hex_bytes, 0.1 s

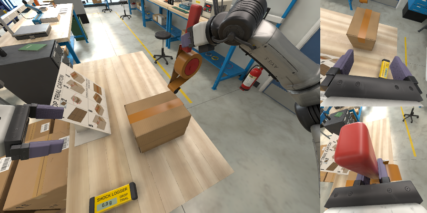R 98 167 442, -50 50 71, 84 8 53, 22. L -254 256 145, 72 58 38, 46 0 -89, 94. Base. Head -12 50. Camera 625, 0 77 64, 100 0 0

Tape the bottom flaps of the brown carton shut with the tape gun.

800800800800800800FF580080080080080080001082570F899800800
